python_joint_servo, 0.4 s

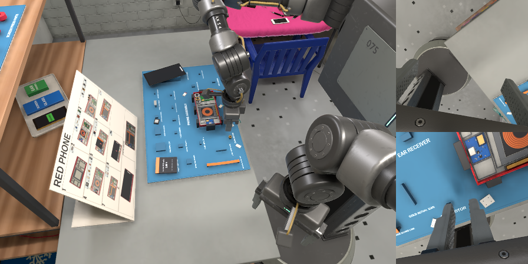R joints 92 31 -118 130 -68 -16 20, 375 -221 58, 0 0 -100, -26 -97 0, 20. L joints 124 27 -117 133 -62 15 -132, 402 190 245, 0 0 -100, 59 -81 0, 110. Torso joints 754. Base. Camera 623 349 836, -14 -58 -80, -97 23 0
right.servo_j([1.598, 0.546, -2.058, 2.265, -1.185, -0.279, 0.347])
right.gripper.move(0.020)
left.servo_j([2.166, 0.467, -2.040, 2.316, -1.090, 0.269, -2.297])
left.gripper.move(0.110)
torso.move(0.754)
base.move(0.000, 0.000, 0.000)

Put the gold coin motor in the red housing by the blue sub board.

right.servo_j([1.568, 0.460, -2.072, 2.237, -1.166, -0.307, 0.225])
left.servo_j([2.170, 0.467, -2.038, 2.317, -1.090, 0.273, -2.296])
torso.move(0.752)
